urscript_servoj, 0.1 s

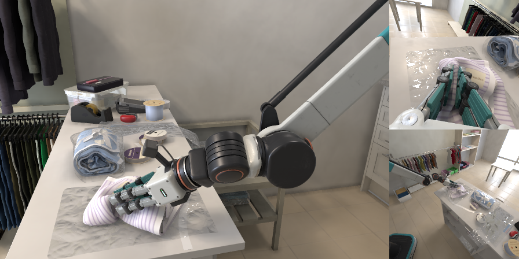R joints 51 75 135 -34 40 -142, 570 -810 54, 21 -82 -53, -96 -27 5, 12. Torso joints 267. Camera 967 -387 429, -79 -50 -36, -54 84 1
servoj([0.8901, 1.3077, 2.3602, -0.5985, 0.6902, -2.4747])
rq_move(230)
set_torso([0.267])

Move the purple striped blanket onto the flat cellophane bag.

servoj([0.8714, 1.3371, 2.3205, -0.6642, 0.7337, -2.3882])
rq_move(241)
